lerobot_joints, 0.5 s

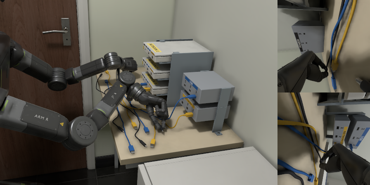R joints 68 2 -53 69 -22 -103 19, 657 -154 26, 0 -79 -61, 99 -7 10, 0, tips 14 36 126, 17 56 127, 7 44 68, -10 42 60, -22 41 54. L joints 51 22 -22 85 -20 -79 -5, 667 393 24, 9 78 -62, -99 3 -10, 0, tips 13 -34 125, 17 -54 126, 6 -44 67, -10 -42 60, -21 -40 54. Torso joints 164. Base. Camera 330 -893 576, 27 85 -46, 96 -28 4
{"right_j1.pos": 67.9, "right_j2.pos": 1.9, "right_j3.pos": -52.9, "right_j4.pos": 69.0, "right_j5.pos": -22.1, "right_j6.pos": -103.4, "right_j7.pos": 19.0, "right_grip.pos": 0, "right_thumb_x.pos": 13.6, "right_thumb_y.pos": 36.0, "right_thumb_z.pos": 125.8, "right_index_x.pos": 16.5, "right_index_y.pos": 56.1, "right_index_z.pos": 126.8, "right_middle_x.pos": 6.6, "right_middle_y.pos": 43.7, "right_middle_z.pos": 67.5, "right_ring_x.pos": -9.9, "right_ring_y.pos": 41.6, "right_ring_z.pos": 59.7, "right_little_x.pos": -21.6, "right_little_y.pos": 40.5, "right_little_z.pos": 54.0, "left_j1.pos": 51.5, "left_j2.pos": 22.4, "left_j3.pos": -22.3, "left_j4.pos": 85.3, "left_j5.pos": -20.0, "left_j6.pos": -79.4, "left_j7.pos": -5.4, "left_grip.pos": 0, "left_thumb_x.pos": 13.5, "left_thumb_y.pos": -33.5, "left_thumb_z.pos": 125.3, "left_index_x.pos": 16.6, "left_index_y.pos": -53.7, "left_index_z.pos": 126.1, "left_middle_x.pos": 6.3, "left_middle_y.pos": -43.9, "left_middle_z.pos": 67.0, "left_ring_x.pos": -9.8, "left_ring_y.pos": -41.6, "left_ring_z.pos": 60.1, "left_little_x.pos": -21.4, "left_little_y.pos": -40.2, "left_little_z.pos": 54.2, "t1.pos": 164.3, "forward.pos": 0.0, "left.pos": 0.0, "turn_left.pos": 0.0}

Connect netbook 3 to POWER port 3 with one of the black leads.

{"right_j1.pos": 65.7, "right_j2.pos": 6.0, "right_j3.pos": -54.5, "right_j4.pos": 86.5, "right_j5.pos": -20.8, "right_j6.pos": -110.5, "right_j7.pos": 13.2, "right_grip.pos": 0, "right_thumb_x.pos": 15.2, "right_thumb_y.pos": 45.1, "right_thumb_z.pos": 123.2, "right_index_x.pos": 17.7, "right_index_y.pos": 46.6, "right_index_z.pos": 123.9, "right_middle_x.pos": 6.6, "right_middle_y.pos": 43.7, "right_middle_z.pos": 67.6, "right_ring_x.pos": -10.4, "right_ring_y.pos": 41.5, "right_ring_z.pos": 58.9, "right_little_x.pos": -21.0, "right_little_y.pos": 40.5, "right_little_z.pos": 53.8, "left_j1.pos": 52.6, "left_j2.pos": 24.0, "left_j3.pos": -22.8, "left_j4.pos": 89.1, "left_j5.pos": -14.8, "left_j6.pos": -79.3, "left_j7.pos": -12.5, "left_grip.pos": 0, "left_thumb_x.pos": 15.5, "left_thumb_y.pos": -44.5, "left_thumb_z.pos": 122.4, "left_index_x.pos": 17.2, "left_index_y.pos": -49.2, "left_index_z.pos": 124.1, "left_middle_x.pos": 6.3, "left_middle_y.pos": -44.2, "left_middle_z.pos": 66.9, "left_ring_x.pos": -9.9, "left_ring_y.pos": -41.7, "left_ring_z.pos": 60.1, "left_little_x.pos": -21.0, "left_little_y.pos": -40.5, "left_little_z.pos": 54.2, "t1.pos": 163.9, "forward.pos": 0.1, "left.pos": 0.0, "turn_left.pos": 0.0}
